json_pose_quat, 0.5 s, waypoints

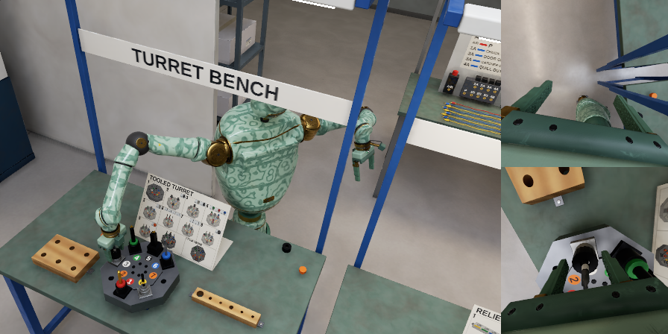R 133 -711 143, 0 0 -100, -56 83 0, 60. L 338 368 330, 31 11 -94, 30 -95 -1, 110. Base. Camera 1318 -885 1511, -65 43 -63, 50 86 7
{"right": {"position": [0.133, -0.711, 0.143], "rotation": [0.002, 0.293, -0.956, 0.002], "gripper": 0.060}, "left": {"position": [0.338, 0.368, 0.330], "rotation": [0.030, -0.975, -0.148, -0.163], "gripper": 0.110}, "base": [0.000, 0.000, 0.000]}

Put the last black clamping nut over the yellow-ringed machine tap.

{"right": {"position": [0.135, -0.701, 0.225], "rotation": [0.001, 0.330, -0.944, 0.000]}}
